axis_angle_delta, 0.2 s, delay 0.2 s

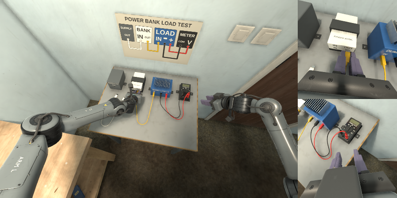R 565 -333 152, 51 36 -78, 57 -82 -1, 36. L 670 79 60, 76 -14 -63, -18 -98 0, 15. Base. Head 0 62. Camera 224 0 809, 47 0 -88, 0 -100 0

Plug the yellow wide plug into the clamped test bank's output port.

right position: 0.0 0.0 0.0
left position: 1.6 -0.3 0.2; rotation: -0.48 -0.86 0.17 0.2; gripper: 0.0
base: 0.0 0.0 0.0
